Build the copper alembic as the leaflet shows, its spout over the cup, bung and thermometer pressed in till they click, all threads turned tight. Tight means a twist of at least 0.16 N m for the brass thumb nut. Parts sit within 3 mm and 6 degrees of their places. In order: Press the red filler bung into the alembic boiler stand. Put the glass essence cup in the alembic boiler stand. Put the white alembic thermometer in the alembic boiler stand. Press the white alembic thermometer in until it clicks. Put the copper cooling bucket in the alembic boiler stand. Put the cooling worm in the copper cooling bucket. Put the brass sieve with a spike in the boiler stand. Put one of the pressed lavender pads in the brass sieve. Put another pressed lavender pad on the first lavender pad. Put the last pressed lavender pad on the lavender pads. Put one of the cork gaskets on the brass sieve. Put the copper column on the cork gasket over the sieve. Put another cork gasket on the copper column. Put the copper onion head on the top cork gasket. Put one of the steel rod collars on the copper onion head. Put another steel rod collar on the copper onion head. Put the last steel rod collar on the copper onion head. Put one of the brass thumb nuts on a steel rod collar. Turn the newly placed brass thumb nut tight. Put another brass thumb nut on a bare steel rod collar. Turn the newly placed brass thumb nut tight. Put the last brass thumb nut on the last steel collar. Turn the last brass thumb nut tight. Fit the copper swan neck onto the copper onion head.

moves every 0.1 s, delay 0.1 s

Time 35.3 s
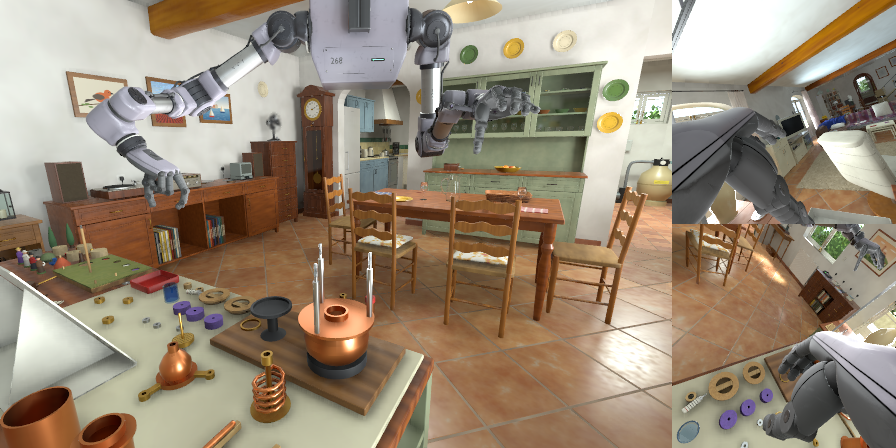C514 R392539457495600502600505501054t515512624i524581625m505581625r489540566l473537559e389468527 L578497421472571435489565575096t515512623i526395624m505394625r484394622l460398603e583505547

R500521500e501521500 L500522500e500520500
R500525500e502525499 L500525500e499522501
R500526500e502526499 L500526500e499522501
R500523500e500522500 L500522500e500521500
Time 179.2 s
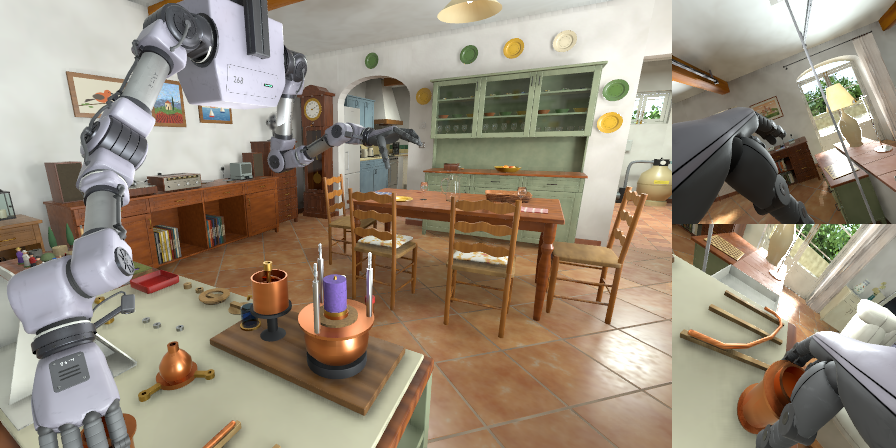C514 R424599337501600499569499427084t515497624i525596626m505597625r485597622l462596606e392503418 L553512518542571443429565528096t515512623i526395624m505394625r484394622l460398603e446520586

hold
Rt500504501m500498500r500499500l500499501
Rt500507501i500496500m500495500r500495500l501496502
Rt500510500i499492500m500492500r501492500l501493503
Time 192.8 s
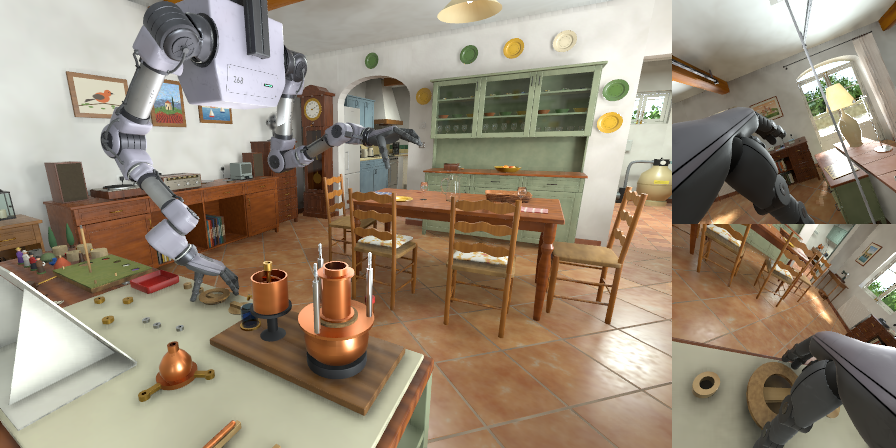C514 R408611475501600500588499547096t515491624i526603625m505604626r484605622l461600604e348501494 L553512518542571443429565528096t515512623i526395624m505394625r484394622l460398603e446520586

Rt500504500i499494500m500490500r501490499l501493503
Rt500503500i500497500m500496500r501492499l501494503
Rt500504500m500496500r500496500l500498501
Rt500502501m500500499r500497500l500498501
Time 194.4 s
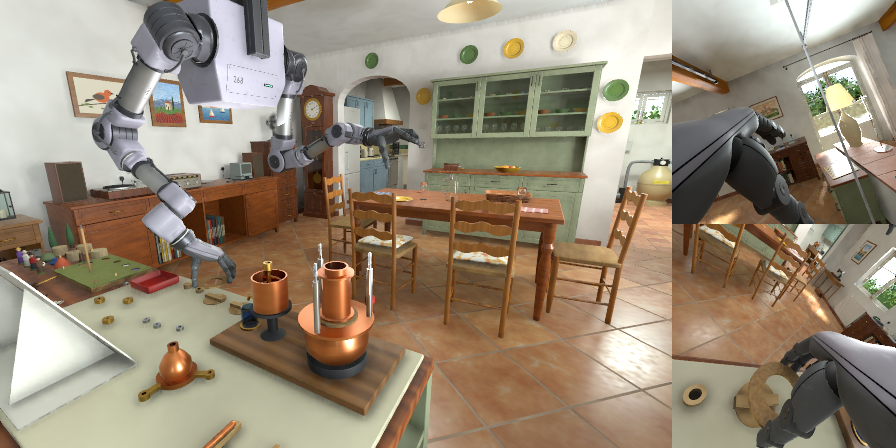C514 R409595472501600501590499543081t515499625i525595626m505596625r485591621l463590608e339492493 L553512518542571443429565528096t515512623i526395624m505394625r484394622l460398603e446520587

R519457467500511500500
R521461466500512500500
R524464465500513500500
R527465465500514500500
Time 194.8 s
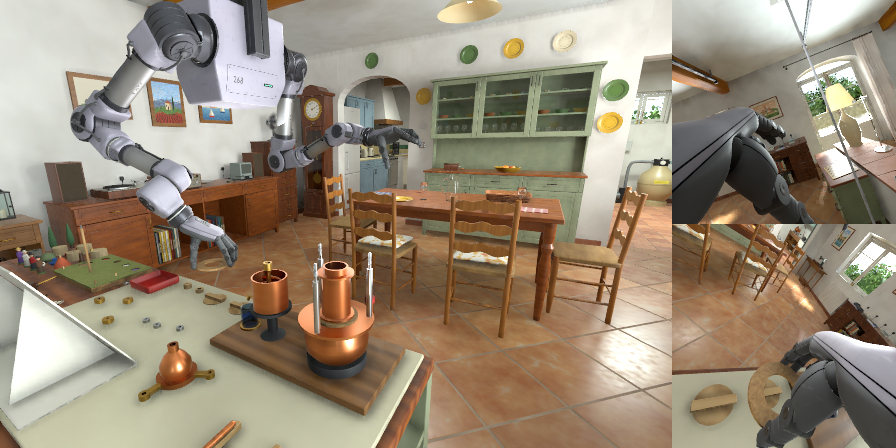C514 R417577458501600501596499528081t515499625i525595626m505596625r485591621l463590608e334489483 L553512518542571443429565528096t515512623i526395624m505394625r484394622l460398603e446520587

R529467464499514500500
R530470465499514500500t502508500
R533471464500516499500
R534473464500516499500
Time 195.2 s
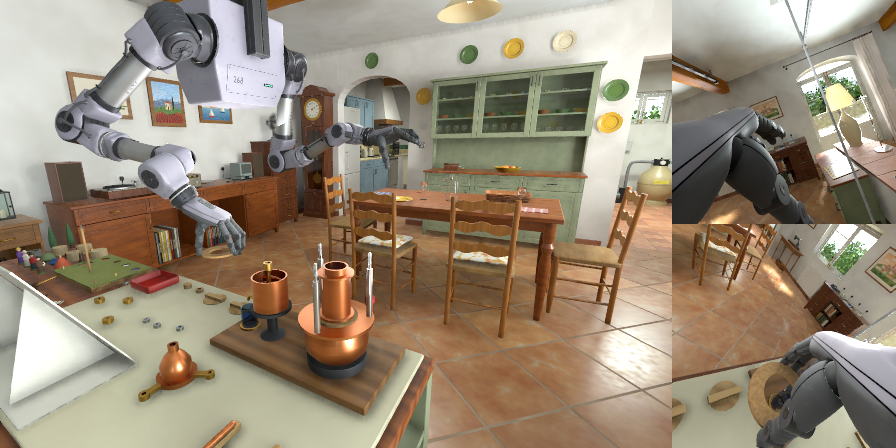C514 R429564443501600500600499507081t516499625i525595626m505596625r485591621l463590608e336493471 L553512518542571443429565528096t515512623i526395624m505394625r484394622l460398603e446520587

R536476465500516500500t500509501i499493500m500496500r500499500
R538477466500516500500
R541479467499516500500
R541481467499515500500
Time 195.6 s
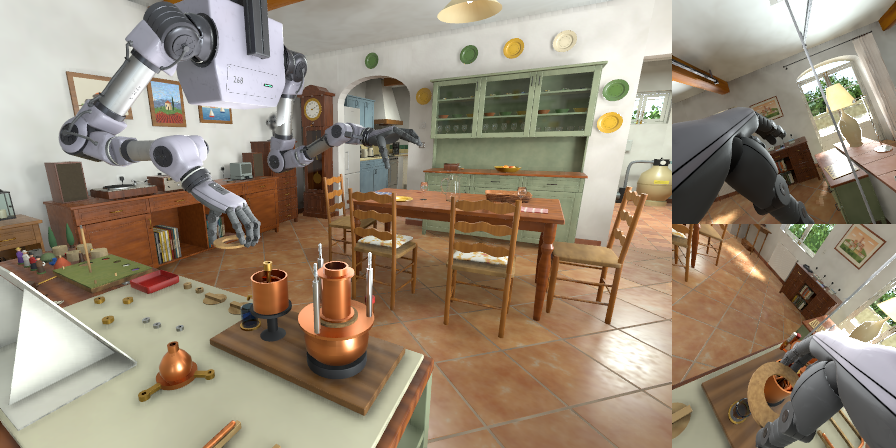C514 R445553428501600501599499484081t515498625i525594626m505595625r485590621l463590608e349505465 L553512518542571443429565528096t515512623i526395624m505394625r484394622l460398603e446520586

R543484469500515500500
R545485469500514500500
R547488472499514500500
R547491473499513500500
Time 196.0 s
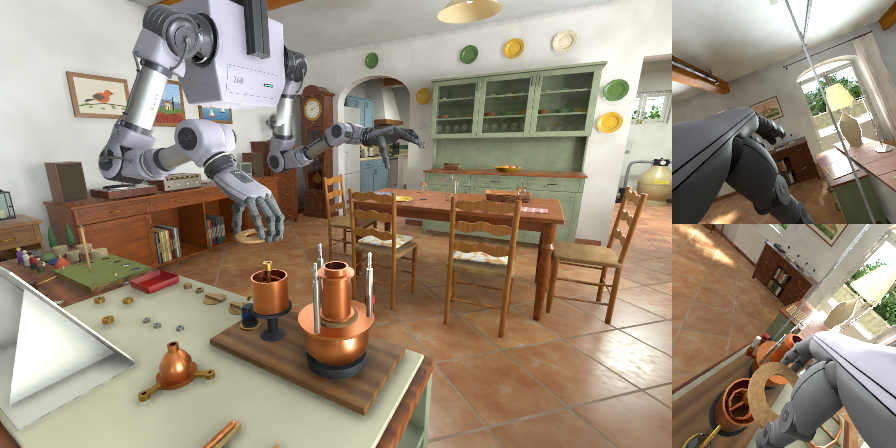C514 R463547415501600501593499464081t515498625i525594625m505595625r485590621l463590608e377519464 L553512518542571443429565528096t515512623i526395624m505394625r484394622l460398603e446520586

R549494475500512500500
R550496476499511501500
R551500479499510501500
R550505482499509500500
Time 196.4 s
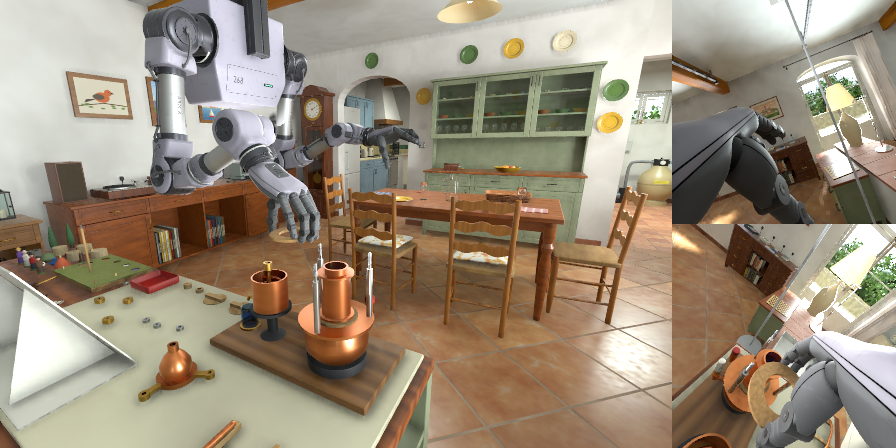C514 R483544404501600500585500448081t515498625i525594625m505595625r485590621l463590608e407523464 L553512518542571443429565528096t515512623i526395624m505394625r484394622l460398603e446520586

R540513487499507500500
R529521492499505500500
R514525497
R504524499
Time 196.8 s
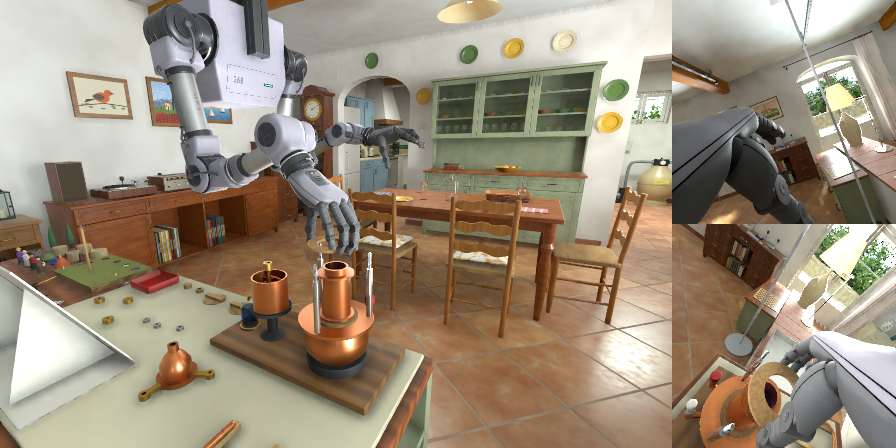C514 R499550399500600500580500440081t515498625i525594625m505595625r485590621l463590608e420521464 L553512518542571443429565528096t515512623i526395624m505394625r484394622l460398603e446520586

R499516500
hold
R499501500
hold
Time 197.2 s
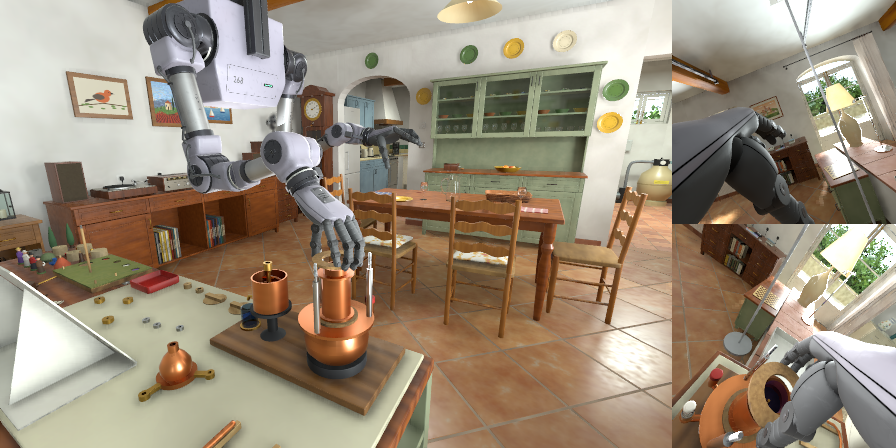C514 R499555399501600500580499440081t515498625i525594625m505595625r485590621l463590608e419521465 L553512518542571443429565528096t515512623i526395624m505394625r484394622l460398603e446520586

hold
hold
R502501499503500505500
R504502498505500509500
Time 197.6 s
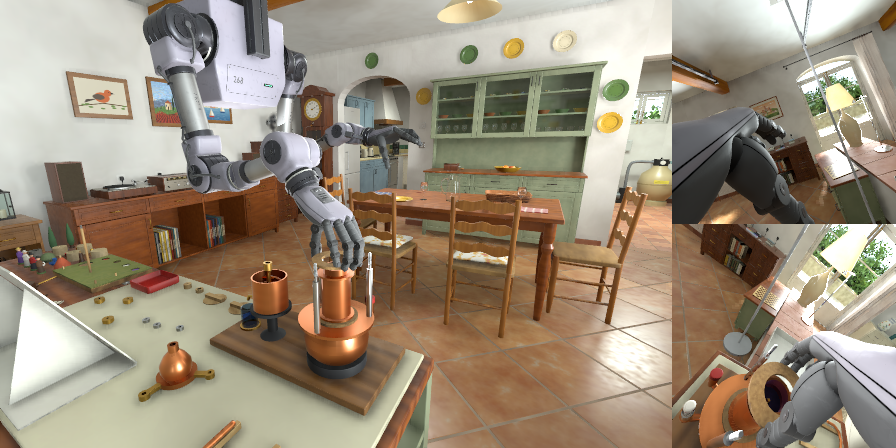C514 R499556399498600501580502440081t515498625i525594625m505595625r485590621l463590608e420521464 L552512518542571443429565528096t515512623i526395624m505394625r484394622l460398603e446520587

R505502498505500510500
R503503500504500507500
R501505501503500504500
R500505500
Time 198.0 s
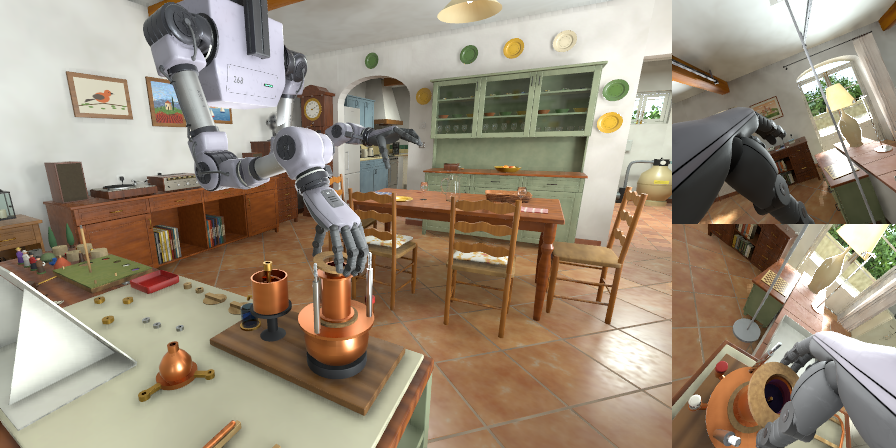C514 R500557399488599507579514441081t515498625i525594625m505595625r485590621l463590608e425519461 L553512518542571443429565528096t515512623i526395624m505394625r484394622l460398603e446520586

R498504501499500499500
R498503501498500498500
R498503502495500494500
R498503501493500490500
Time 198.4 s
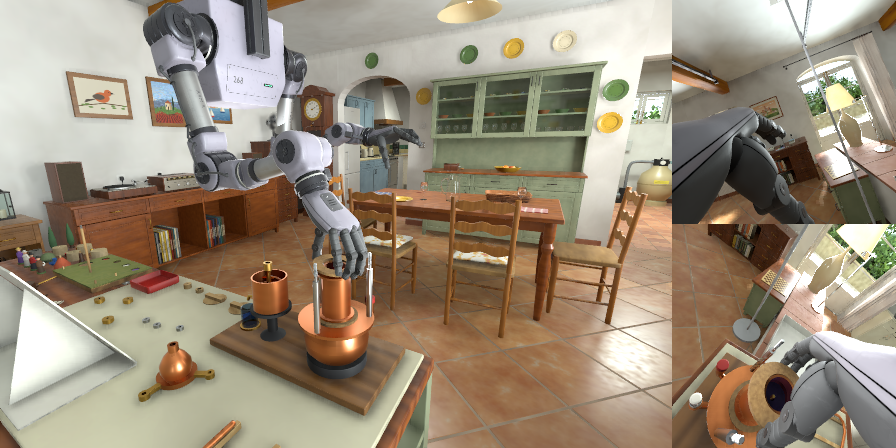C514 R500558399492600504580509440081t515498625i525594625m505595625r485590621l463590608e424520463 L553512518542571443429565528096t515512623i526395624m505394625r484394622l460398603e446520587

R497504502494500491500
R499503500496500495500
R500504500
R500505500
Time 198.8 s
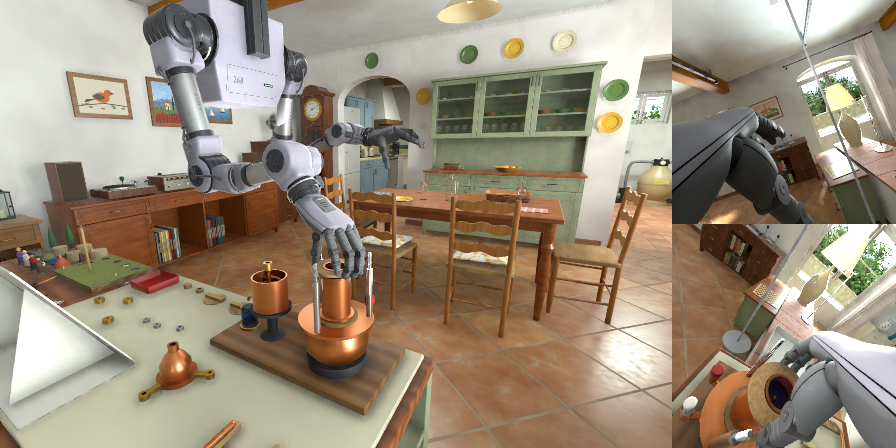C514 R499560399500600498580499440081t515498625i525594625m505595625r485590621l463590608e419521466 L553512518542571443429565528096t515512623i526395624m505394625r484394622l460398603e446520587

R500504500
hold
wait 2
Rt501508501i500495501l500499501
Rt500503500i500498500m500499500l500500501
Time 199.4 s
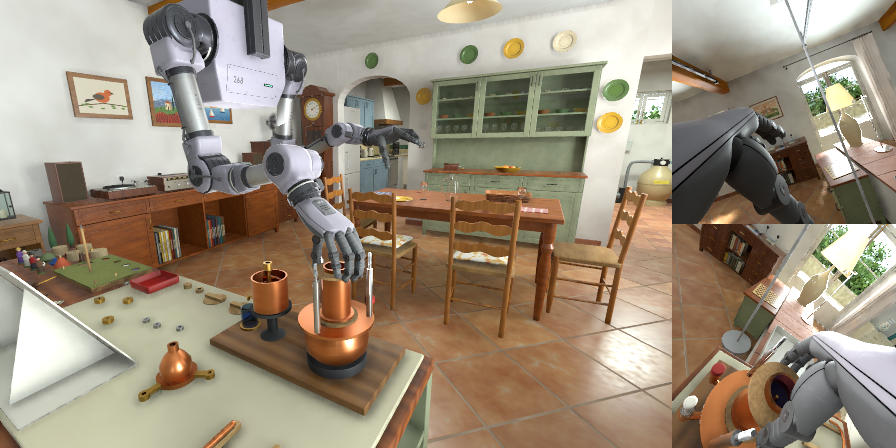C514 R499561399500600498580499440081t515498625i525594625m505595625r485590621l463590608e419521466 L553512518542571443429565528096t515512623i526395624m505394625r484394622l460398603e446520587

Rt500499500i500501500m500501500
Rr500501500l500501500
Rt500499500i500501500m500501500r500502500l499503499
Ri500501500m500501500
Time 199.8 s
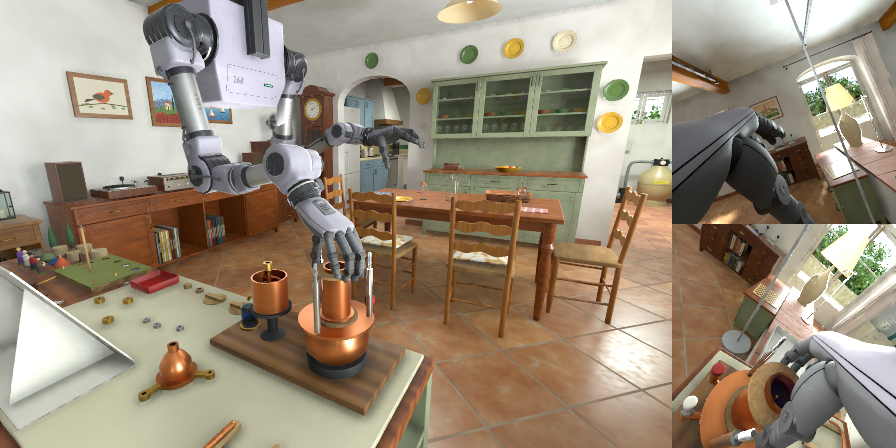C514 R499561399500600498580499440084t515496625i525596625m505596625r485591621l463591609e419521466 L553512518542571443429565528096t515512623i526395624m505394625r484394622l460398603e446520587

Rt500497500i500503500m500503500r500504500l499503499
Rt500494499i500505500m500507500r499508500l499506497
Ri500505500r499511500l499507497
Ri500504500l498507496
hold
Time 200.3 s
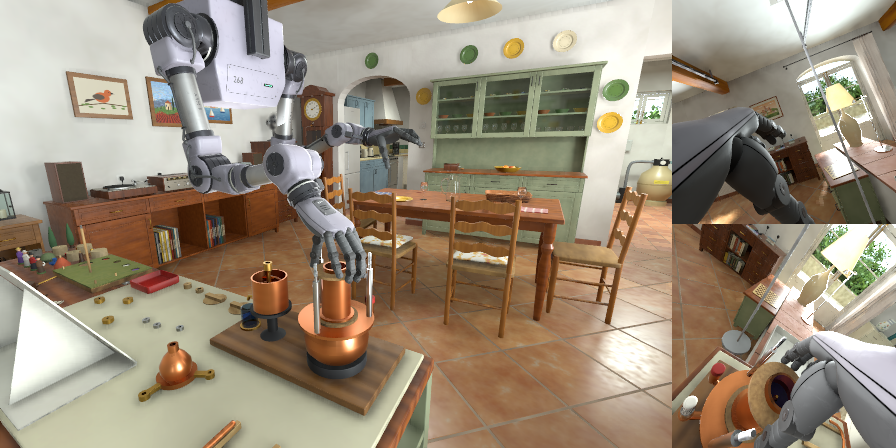C514 R499561399500600498580499440096t515491624i526602625m505603625r484601622l462596606e419521466 L553512518542571443429565528096t515512623i526395624m505394625r484394622l460398603e446520587

Ri500501500
Rr500501500
hold
R500498500
R500489500
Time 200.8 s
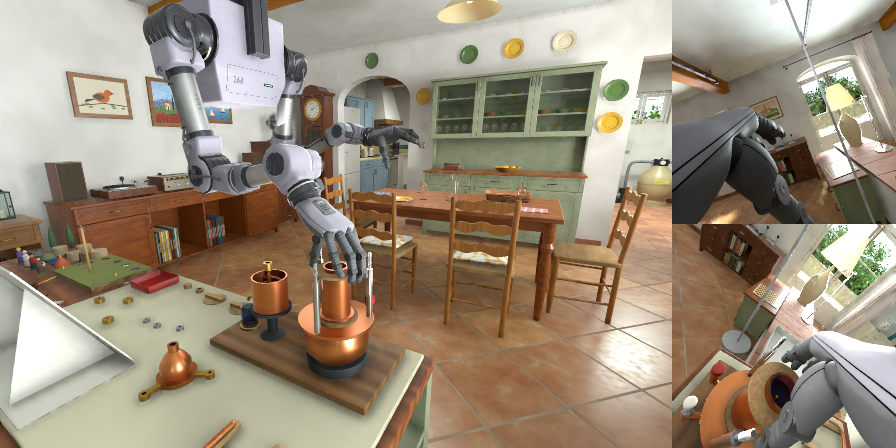C514 R499561399500600498580499440096t515490624i526603625m505603625r484604622l461598606e419521466 L553512518542571443429565528096t515512623i526395624m505394625r484394622l460398603e446520587

R499477500
R494468499500502499500
R485466498500505500500l499503499
R467474497500511500500
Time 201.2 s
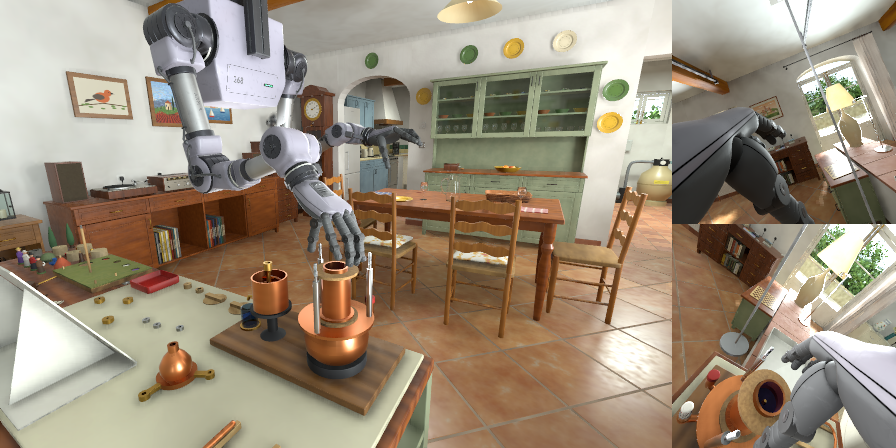C514 R496549399501600497578498438096t515490624i526603625m505603625r484604622l461598605e418521466 L553512518542571443429565528096t515512623i526395624m505394625r484394622l460398603e446520587

R453483496501517500500t500502501i500499500m500498500r500498500l500501500
R444494496501521500500r500497500
R443500495500524500500t500504501r500498500l500501500
R443506495500526500500i500497500m500497500r500496500l500499500
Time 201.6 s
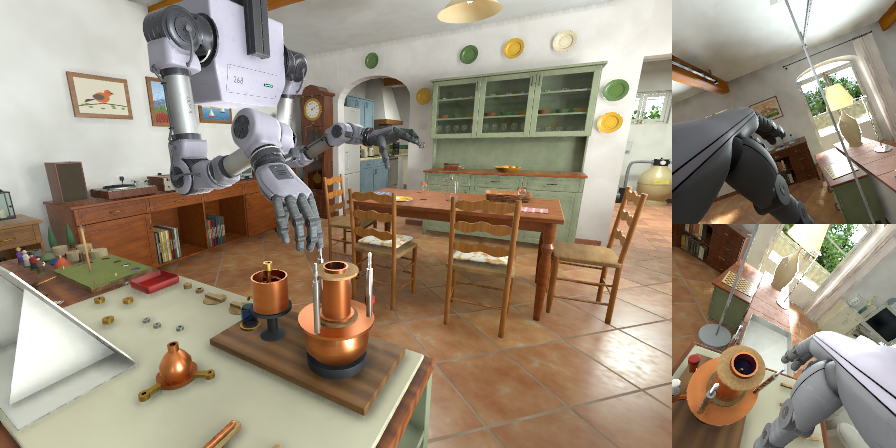C514 R475545397501600498557498418094t515493624i526602625m505602625r484602622l461599605e402523468 L553512518542571443429565528096t515512623i526395624m505394625r484394622l460398603e447520587

R445511495501527500500t500503501i500497501m500499500r501494500l501497501
R447516495501529500500t500507501i500495501m500497500l501496502
R450520495500529501500t500501500i500497500m500497500r500498500l499503499
R453524496500528501500t500501499i500497499m500495500r500497500l500501500
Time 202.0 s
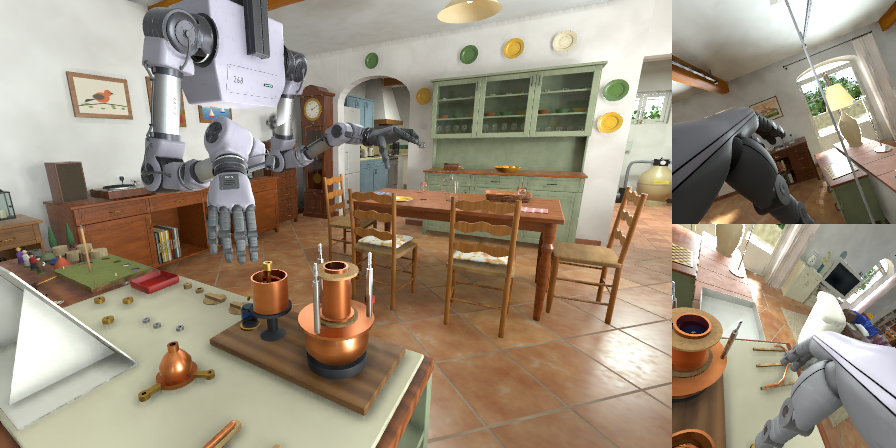C514 R455550396501600499525498403085t515498626i525598626m505599625r485596622l462596606e388522468 L553512518542571443429565528096t515512623i526395624m505394625r484394622l460398603e447520587

R453528496500528500500t500500499i500498499m500495500r500496500l500498501
R455531496500528500500t500502499i500496500m500495500r500495500l501493503
R456535496501528500500t500504500i499495500m500495500l501496502
R460539496501526500500t500504500l501497501
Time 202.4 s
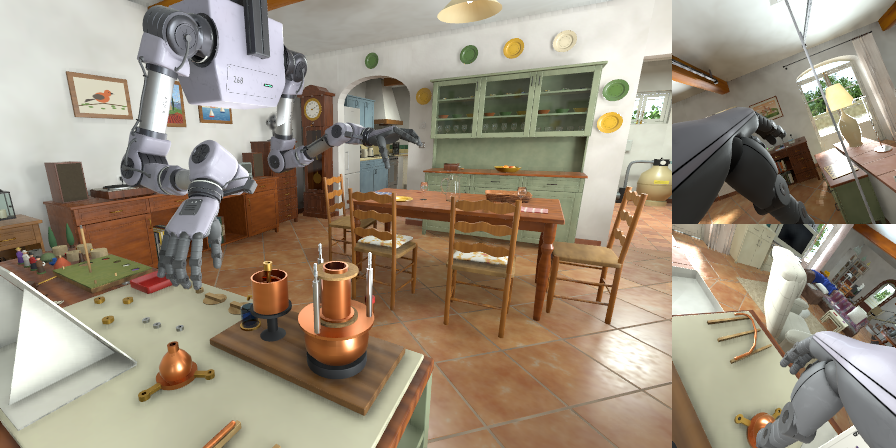C514 R434564394500600499479499402078t515500624i525593625m505592625r485591621l462593608e373518468 L553512518542571443429565528096t515512623i526395624m505394625r484394622l460398603e446520587

R463542496500524500500t500504500m500499500l501497501
R469545497500521500500t500508500i500496500m500498500
R476546498500517500500t500501500i500499500m500499500
R486539499500510500500l500499501
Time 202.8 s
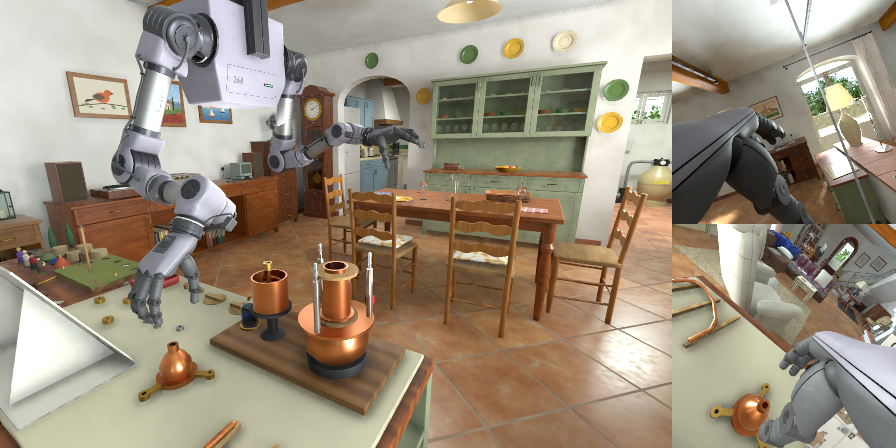C514 R421580393500600500453500412069t515506625i524589625m505590625r485591621l463590608e370517467 L553512518542571443429565528096t515512623i526395624m505394625r484394622l460398603e446520587

R495529500500505500500
R500515500i500501500
R501505500l500501500
hold
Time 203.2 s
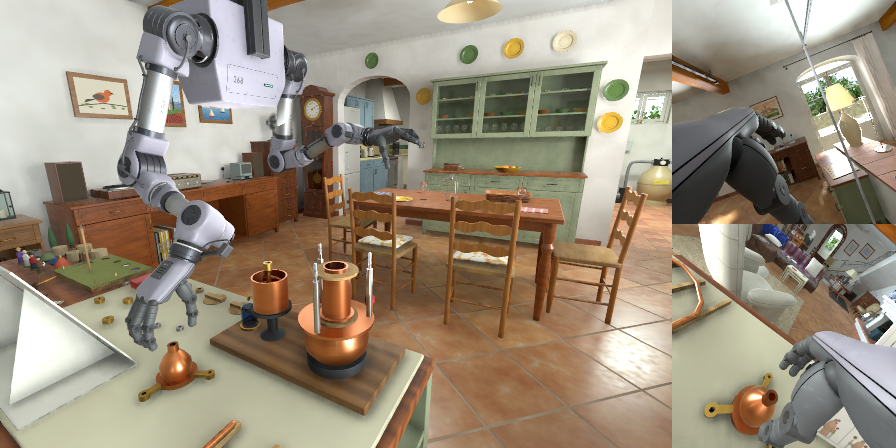C514 R419590393500600500447500415071t515504625i524590625m505590625r485591621l463588609e374518467 L553512518542571443429565528096t515512623i526395624m505394625r484394622l460398603e446520586

hold
R500509500
R500519499
R500524499500499501500
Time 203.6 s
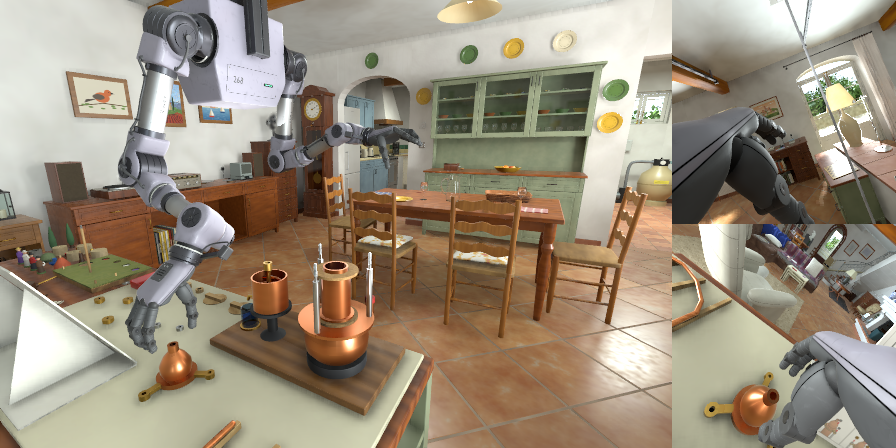C514 R419594393500600500447500415071t515504625i524590625m505590625r485591621l463590609e375519467 L553512518542571443429565528096t515512623i526395624m505394625r484394622l460398603e446520586

R501524500
R501523500500500500500
R500522500
R500520500
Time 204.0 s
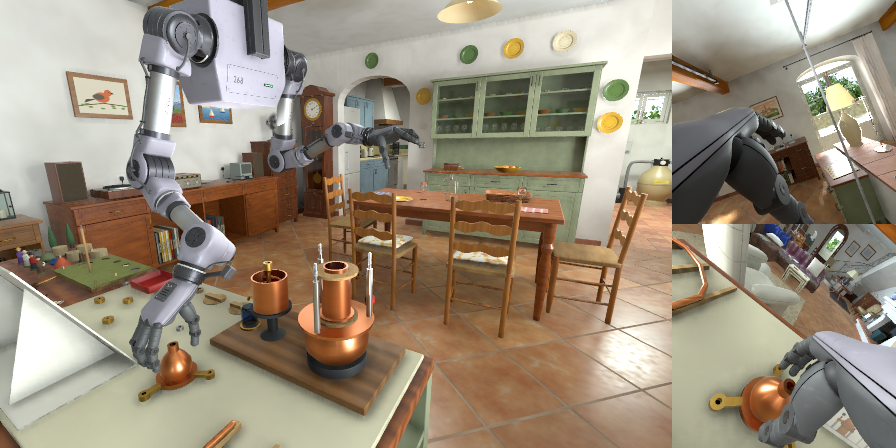C514 R419604392500600500448500415071t515504625i524590625m505590625r485591621l463590609e381520467 L553512518542571443429565528096t515512623i526395624m505394625r484394622l460398603e446520586

R500517500
R500511500
hold
hold
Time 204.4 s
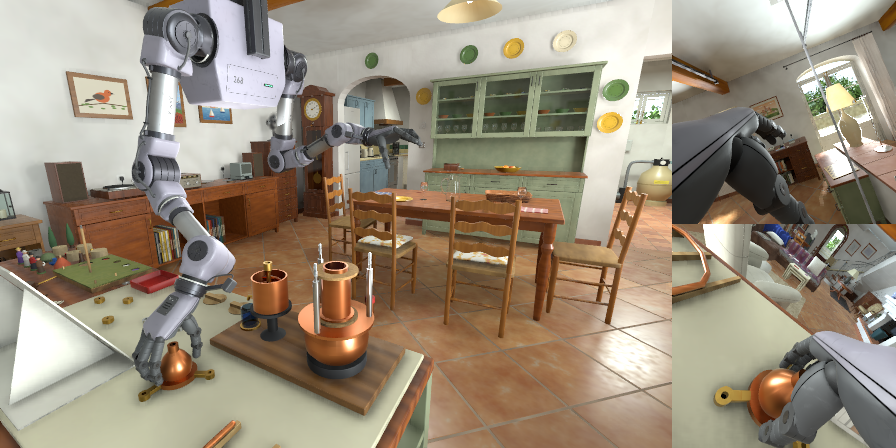C514 R419609392500600500448500415071t515504625i524590625m505590625r485591621l463590609e383521466 L553512518542571443429565528096t515512623i526395624m505394625r484394622l460398603e446520586

Rt500501500i500498500m500498500r500498500l501496501
Rt500505500i499495500m500495500r501494500l502493501
Rt500508500i499491500m500492500r501491500l502491500
Rt500510500i499490500m500490500r501490500l502490500
Rt500511500i500495500m500494500r501494500l501497500
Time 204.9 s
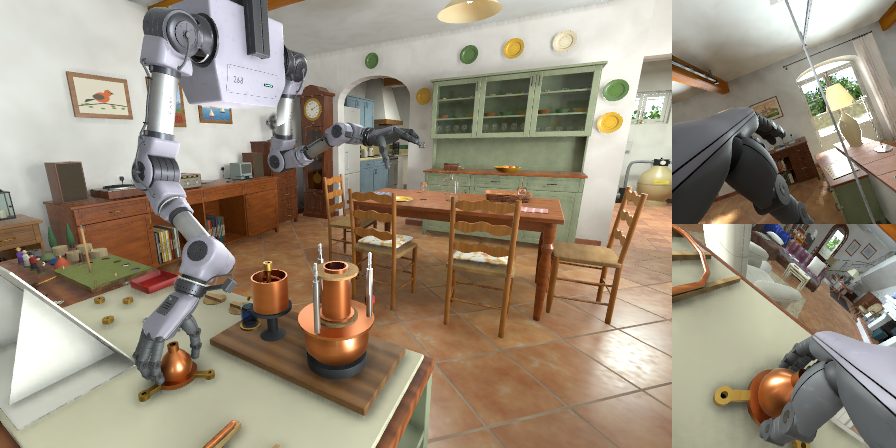C514 R419609392500600500448500415059t515509625i524583625m505584625r486584622l465581609e383521466 L553512518542571443429565528096t515512623i526395624m505394625r484394622l460398603e446520587

Rt500499500i500501500m500500501r500495500l501496500
Rt501516498i499491499m500496499r500496500l500499500
Rt502535492i499481497m500490498
Rt504548483i498473494m500486496
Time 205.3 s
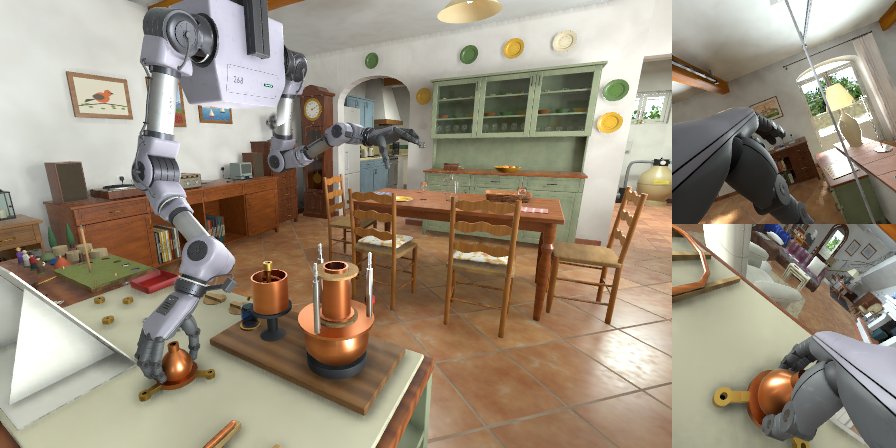C514 R419609392500600500448500415053t515513624i524581625m505581626r487577622l466577610e383521466 L553512518542571443429565528096t515512623i526395624m505394625r484394622l460398603e446520587

Rt504546484m500486496
Rt506546483i498471493m500481495r500498500l501497500
Rt507543486i498472494m500481496r500496500l501496500
Rt506538488i498475495m500483496
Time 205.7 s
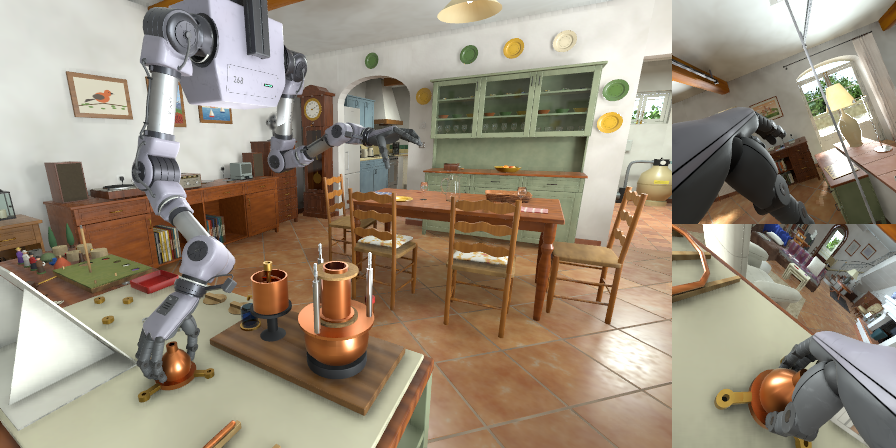C514 R419609392500600500448499415051t513516624i524581625m505582625r487575622l466575610e383521466 L553512518542571443429565528096t515512623i526395624m505394625r484394622l460398603e446520587

R500498500t506531492i498479497m500487498
R500489500t505525495i499483498m500489498
R500476499t504521496i499485498m500490498
R503463498t503518497i499486498m500489498
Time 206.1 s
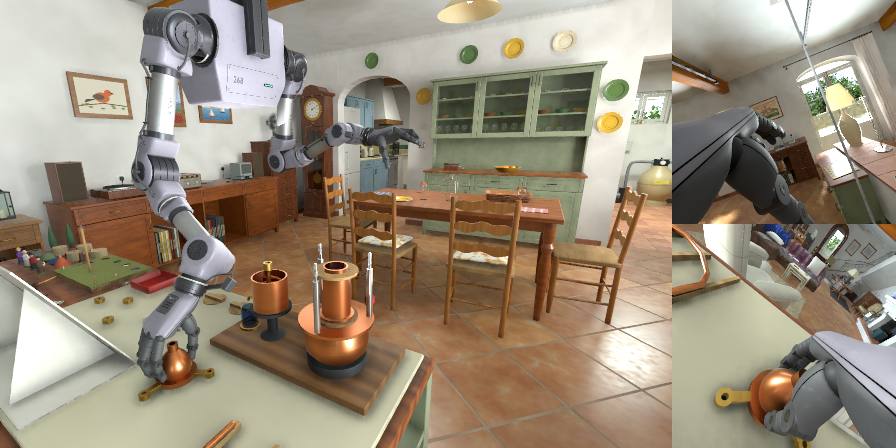C514 R419607393500600500448500415052t515515625i524581626m505582626r487573622l466573610e382521466 L553512518542571443429565528096t515512623i526395624m505394625r484394622l460398603e446520587

R508453497500499500500t502518497m500490498
R516450494t502523496i499484498m500489498
R523452491500498500500t503530493i498481497m500488497
R532456489500498500500t503534491i498480496m500487497
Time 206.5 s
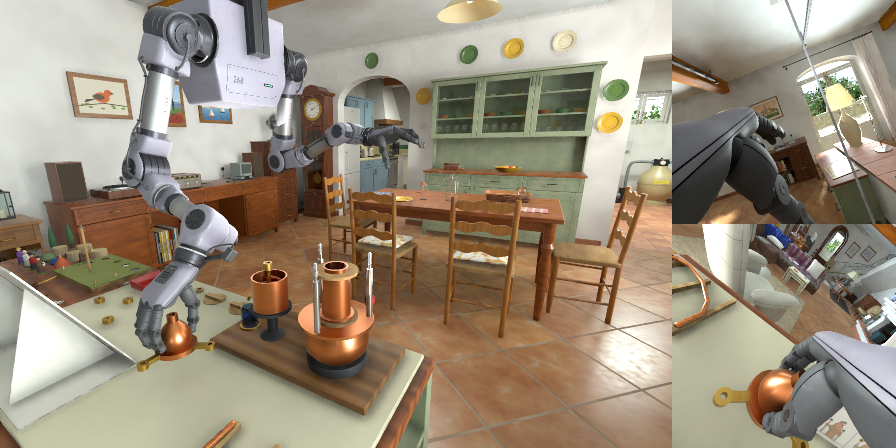C514 R423587391500600500449500414052t516514625i524580625m505581626r487572622l466573610e377519466 L553512518542571443429565528096t515512623i526395624m505394625r484394622l460398603e446520587

R536460488500498500500
R540464486500498500500
R543466485500497500500t503533492
R545469484500497500500t503531493i498481497
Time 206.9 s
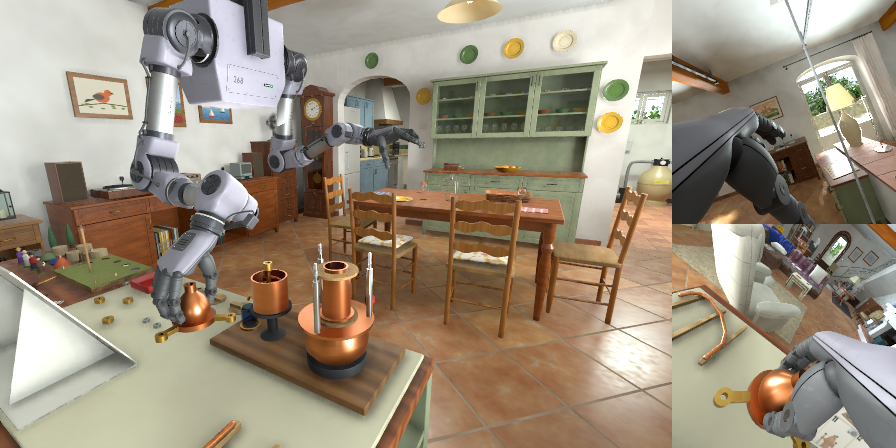C514 R438571386500600500451500413051t515514624i524580625m505581626r487572622l466573610e391522461 L553512518542571443429565528096t515512623i526395624m505394625r484394622l460398603e446520586

R544471485500497500500t503530493m500488497
R545473485500497500500t503528494i499483497m500489497
R546474484t503526495i499484498m500489498
R547474484500498500500t503525495m500490498
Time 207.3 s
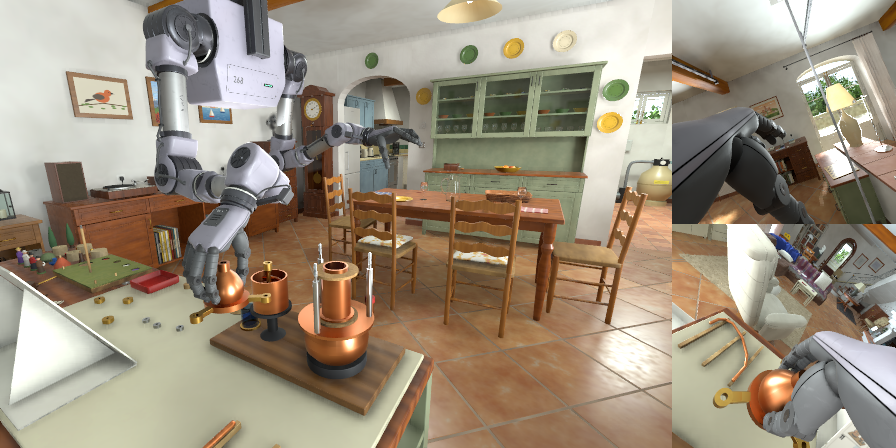C514 R457560379500600500455500411052t515514625i524580625m505581625r487572622l466573610e410521455 L553512518542571443429565528096t515512623i526395624m505394625r484394622l460398603e446520586

R547474484500497500500
R547474484500497499500
R547474484499497499500t503527494i499483497m500489497
R546473484t503529494i499482497
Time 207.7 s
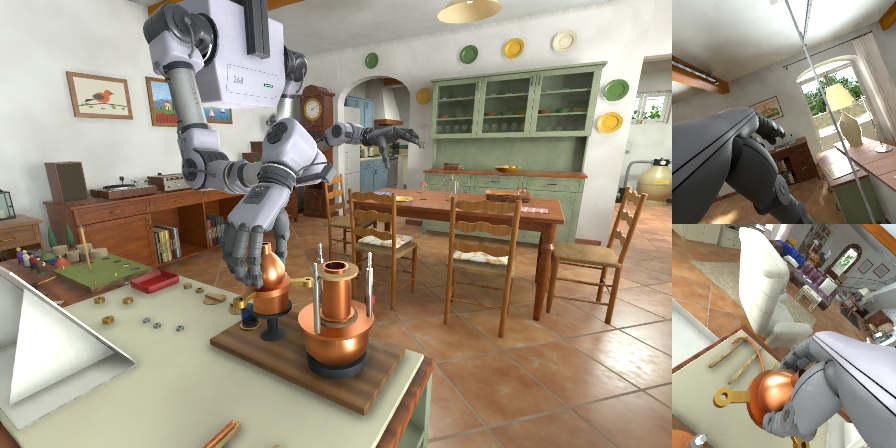C514 R477549372500600500458500409052t516514624i524580626m505581626r487572622l466573610e430515448 L553512518542571443429565528096t515512623i526395624m505394625r484394622l460398603e446520586

R545473485500498500500i498481497m500488497
R545471484500498500500t503530493
R540473486
R530478489
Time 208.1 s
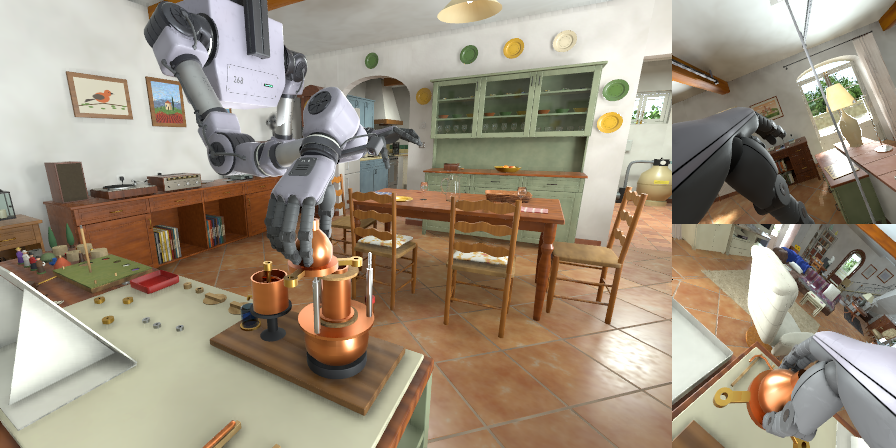C514 R493539366500600500461500408052t516514624i524580626m505581625r487572622l466573610e443507443 L553512518542571443429565528096t515512623i526395624m505394625r484394622l460398603e446520586

R522483493
R511490496500499500500
hold
hold
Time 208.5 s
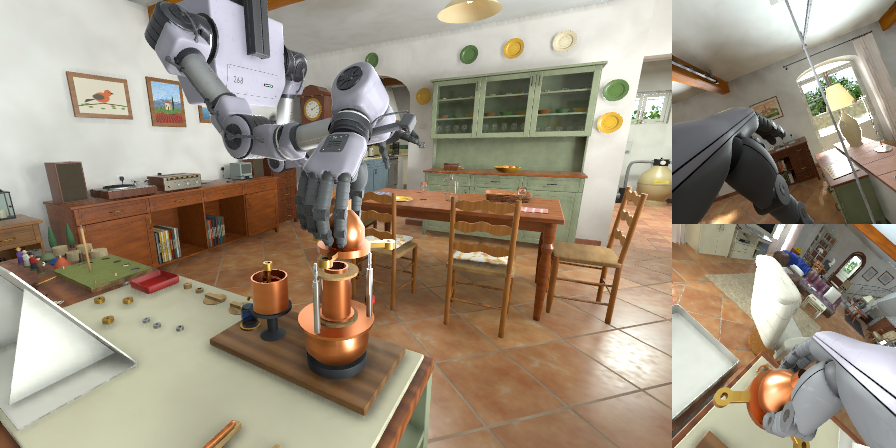C514 R503532363499600500462500408051t516514624i524580626m505581625r487572622l466573610e453499440 L553512518542571443429565528096t515512623i526395624m505394625r484394622l460398603e446520586

hold
B500501500
Rt502529494 B499507496
B498518489
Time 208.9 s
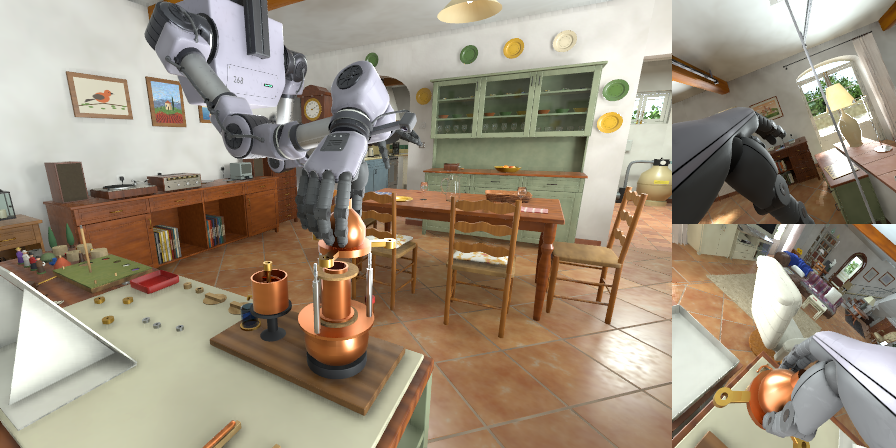C514 R503532363500600500462500408051t516514624i524580626m505581625r487572622l466573610e452499440 L553512518542571443429565528096t515512623i526395624m505394625r484394622l460398603e447520587

B497532481
B496545474
B495555469
Rt503528494i499483497 B495561465
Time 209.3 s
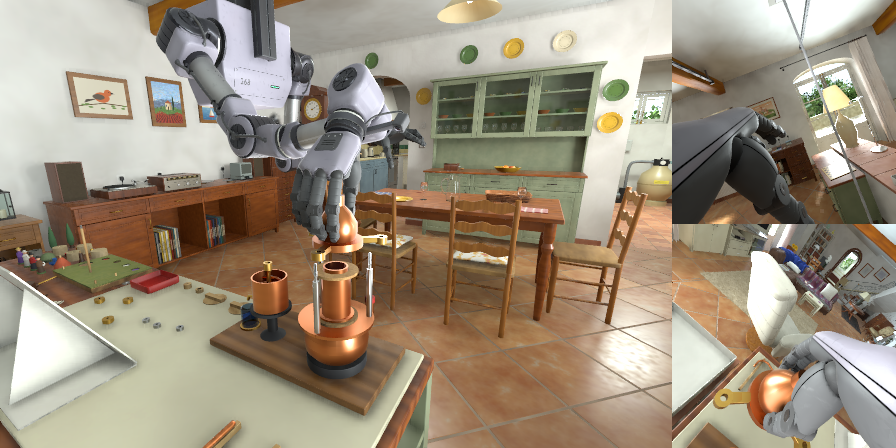C514 R500532370500600500457500410052t515514625i523580626m505581625r487572622l466573610e453499449 L557512522540571441431565532096t515512623i526395624m505394625r484394622l460398603e455520596

B495565462
B495564463
B495562464
B495556467
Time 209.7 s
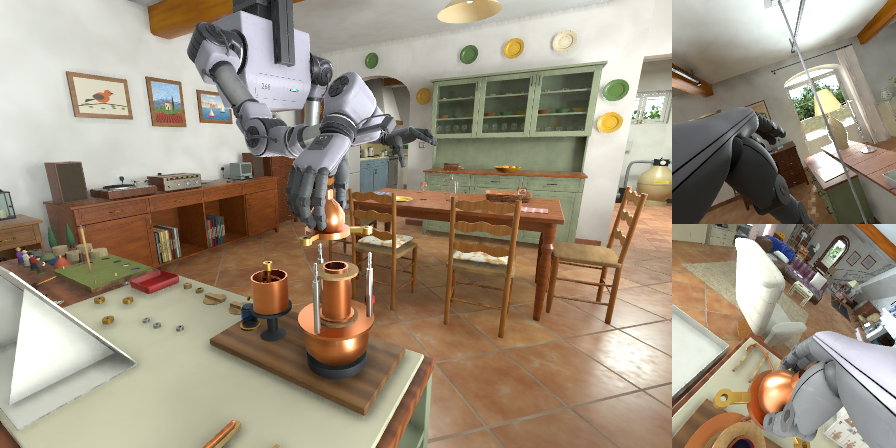C514 R495532388500600500447500415052t515514624i523580625m505581625r487572622l466573610e459499474 L570512533532571437435565540096t515512623i526395624m505394625r484394622l460398603e480520620

R501499500 B496547472
B497535480
B498523487
hold
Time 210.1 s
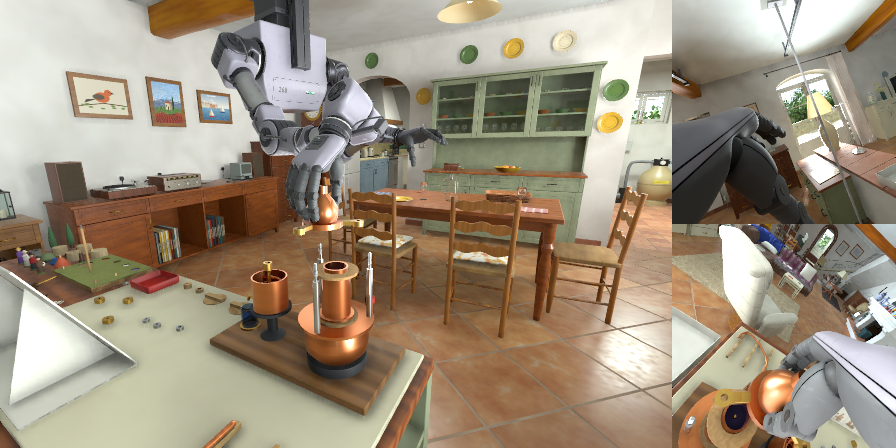C514 R494532400500600500441500419052t515514624i523580625m505581625r487572622l466573610e463499487 L579512538527571435438565544096t515512623i526395624m505394625r484394622l460398603e493520631

hold
hold
hold
hold
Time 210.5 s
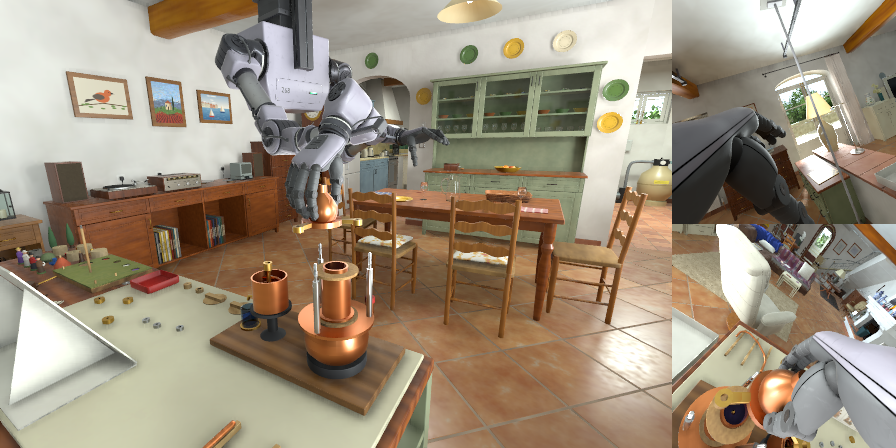C514 R493532400500600500440500420052t515514624i523580625m505581625r487572622l466573610e463499487 L579512538527571435438565545096t515512623i526395624m505394625r484394622l460398603e493520631

hold
hold
R507504499500499500500
R513511498500498500500t504528494m500489498
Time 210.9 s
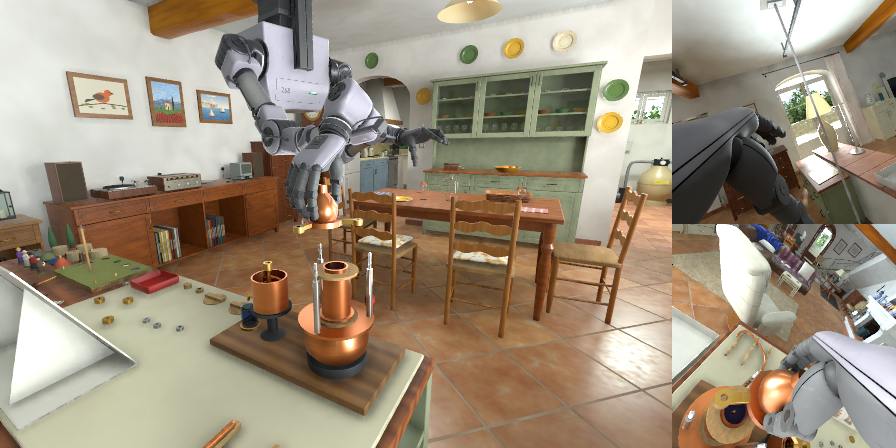C514 R494533400500600500441500420052t515514624i523580625m505581625r487572622l466573610e464499487 L579512538527571435438565545096t515512623i526395624m505394625r484394622l460398603e493520631

R516518498500497500500
R514523498499497500500
R509522499
R503517499
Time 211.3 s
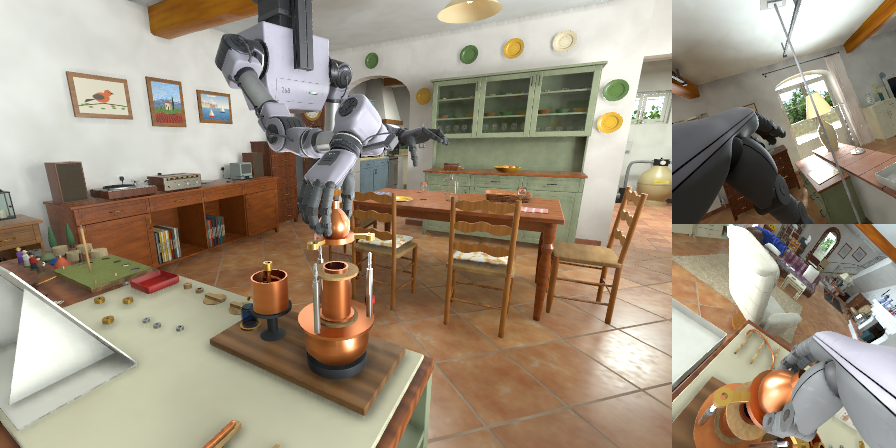C514 R500541399499600499443499418052t516514625i523580625m505581626r487572622l466573610e466497487 L580512538527571435438565545096t515512623i526395624m505394625r484394622l460398603e493520631

R500509499
hold
hold
hold
R499500499501498500500
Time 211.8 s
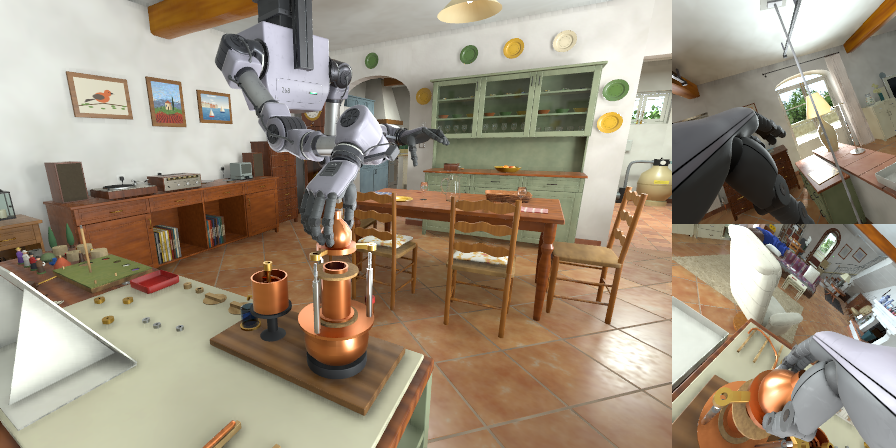C514 R500544399500600499444499417052t516514625i523580625m505581626r487572622l466573610e466497487 L580512538527571435438565545096t515512623i526395624m505394625r484394622l460398603e493520631

R498502498501496500500
R498504498500496500500
R500505499
R501505500
